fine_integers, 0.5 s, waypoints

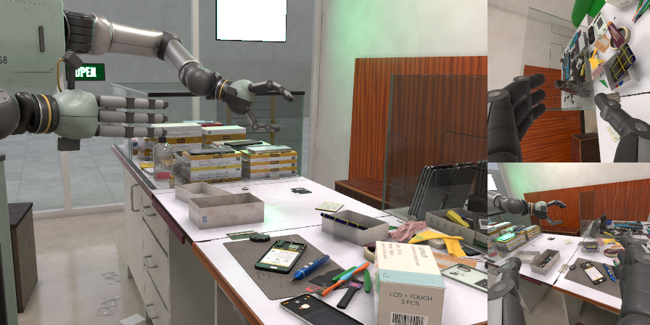R 517 -123 332, 34 94 -7, 94 -34 -1, 126, tips 0 -75 145, 23 74 147, 0 74 147, -23 74 147. L 639 340 305, 95 4 -30, -29 -18 -94, 66, tips 0 45 145, 23 -39 147, 0 -39 147, -23 -39 147. Camera 1013 -813 417, -37 91 -20, 92 38 1
51687,-12258,33190,-15273,-10577,-14088,12610,0,-7529,14510,2303,7361,14675,0,7361,14675,-2303,7361,14675,63876,33971,30495,-15868,12900,-11340,6628,0,4463,14505,2303,-3935,14686,0,-3935,14686,-2303,-3935,14686

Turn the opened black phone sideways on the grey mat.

51674,-12352,33185,-15247,-10582,-14100,12610,0,-7528,14510,2303,7361,14675,0,7361,14675,-2303,7361,14675,66346,26168,27791,-16045,12068,-7885,6434,0,4167,14476,2303,-4035,14686,0,-4035,14686,-2303,-4035,14686
